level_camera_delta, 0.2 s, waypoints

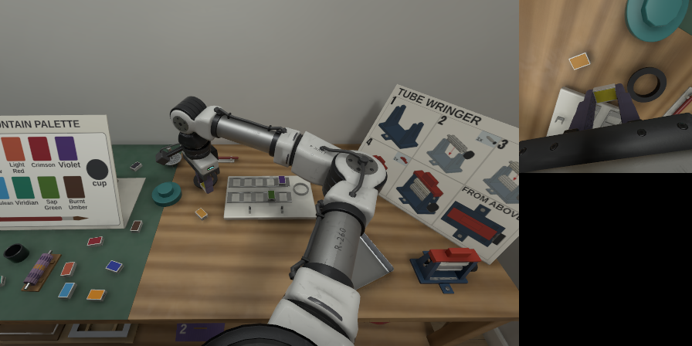R -151 528 485, 0 100 1, -62 0 79, 31. Base. Head 0 45. Camera 601, 0 71 71, 100 0 0

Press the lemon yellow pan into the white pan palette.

R532501524500534500469 B500500500
